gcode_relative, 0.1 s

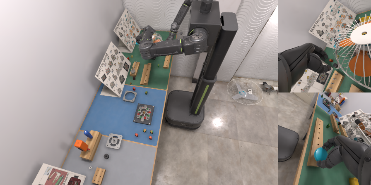R 266 -305 57, -1 1 -100, 43 90 1, 39, tips 12 12 104, 20 64 105, 6 64 105, -8 34 49, -18 33 44. L 512 -112 229, 8 1 -100, -88 46 -7, 22, tips 12 -21 105, 20 -56 106, 6 -56 105, -9 -34 55, -18 -33 50. Base. Camera 174 1001 1127, 21 -53 -82, -97 -23 -9

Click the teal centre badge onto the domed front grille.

T1 G91 G1 X0.0 Y-2.2 Z20.4 A0.0 B0.0 C0.0 S24.9
